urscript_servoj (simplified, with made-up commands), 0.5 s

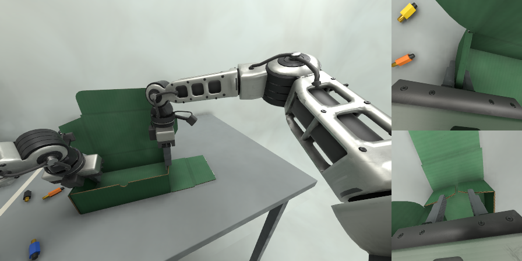R joints 118 24 -115 86 -64 80 -26, 484 -102 83, 1 1 -100, -99 16 -1, 47. L joints 88 38 -88 99 -113 76 -125, 544 133 24, 45 -7 -89, -15 -99 0, 9. Torso joints 304. Base. Head -25 27. Camera 121 -39 358, 81 -38 -45, -42 -91 0
right: servoj([2.0527, 0.4135, -1.9987, 1.4972, -1.1150, 1.3906, -0.4577])
right: rq_move(145)
left: servoj([1.5424, 0.6627, -1.5308, 1.7353, -1.9734, 1.3189, -2.1771])
left: rq_move(233)
set_torso([0.304])
set_base([0.000, 0.000, 0.0000])
set_head([-0.4357, 0.4642])

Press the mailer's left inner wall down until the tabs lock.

right: servoj([2.0536, 0.4117, -1.9969, 1.4933, -1.1127, 1.3947, -0.4609])
left: servoj([1.5415, 0.6587, -1.5364, 1.7283, -1.9749, 1.3181, -2.1837])
left: rq_move(236)
set_torso([0.302])
set_base([0.000, 0.000, -0.0002])
